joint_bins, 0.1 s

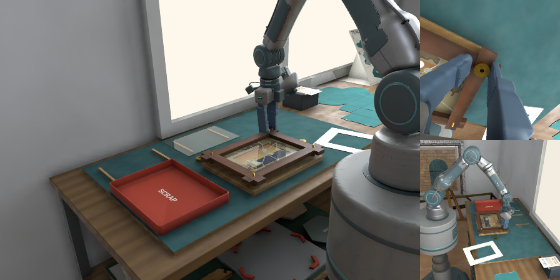R joints 1 38 107 -6 33 162, 564 -23 73, 2 -6 -100, 38 -92 6, 32. Torso joints 227. Base. Camera -416 672 557, 83 -39 -40, -45 -89 -6

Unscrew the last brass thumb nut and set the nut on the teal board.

128 128 128 128 128 129 48 128 128 128 128
